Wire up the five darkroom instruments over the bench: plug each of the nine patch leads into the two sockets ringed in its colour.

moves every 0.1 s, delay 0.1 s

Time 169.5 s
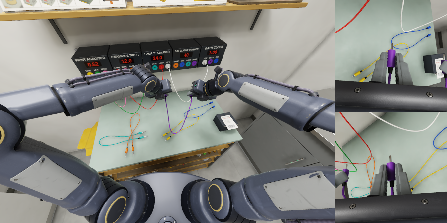C550 R529598360457572555586550501012e581536257 L499598360530577556593463502012e430535269 E500550

hold
hold
hold
hold
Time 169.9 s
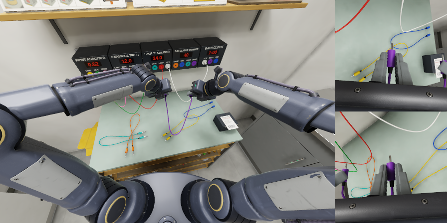C550 R529598360458572555587550501012e581536257 L498597360530577556593463502012e430535270 E500550

R499499499 L499500498
L498500498
hold
R499500499
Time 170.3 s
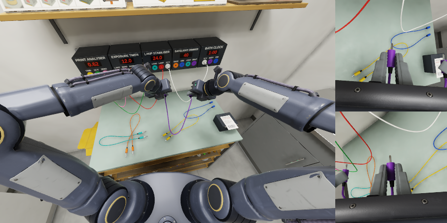C550 R529598360458572555587550501012e581536257 L498598360530577556593463502012e430535269 E500550

hold
hold
hold
B500496501
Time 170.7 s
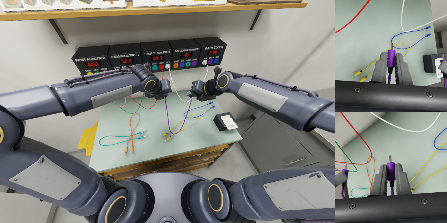C550 R529599360458572555587550501012e581536257 L498598360530577556593463502012e430535269 E500550

B501487504
B503476509
B505465513
L503500500 B506455515
